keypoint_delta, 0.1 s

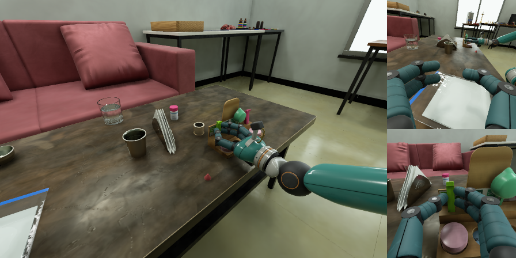R 86 275 441, -56 0 83, 83 -1 56, 9, tips 0 -14 145, 12 12 146, -12 11 146. L -430 223 128, 70 6 71, 71 -4 -70, 34, tips 0 26 130, 12 -25 131, -12 -25 130. Base. Head -39 32. Camera 340, 0 52 85, 100 0 0

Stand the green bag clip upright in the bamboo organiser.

R500502500507500505493500496t500507497i500495498m500494498 L500500500503500497497500503t500500500i500500500m500500500 B500500500
